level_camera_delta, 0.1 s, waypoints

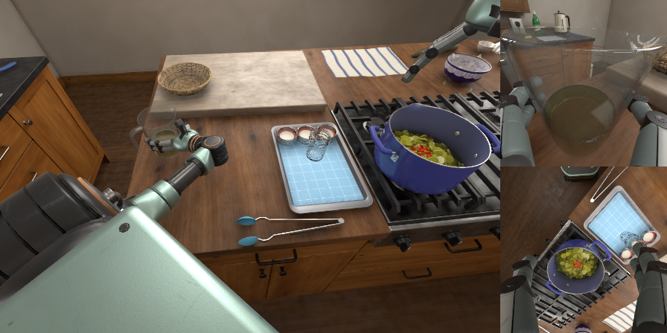R 350 234 373, 0 100 0, -78 0 63, 126, tips 0 -75 146, 12 74 147, -12 74 147. L -293 571 626, -81 20 55, 56 0 83, 107, tips 0 62 146, 12 -63 147, -12 -62 147. Camera 644, 0 77 64, 100 0 0

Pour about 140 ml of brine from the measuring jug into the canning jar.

R500500500500500500500 L500499499500501501486t500461499i500533501m500531502
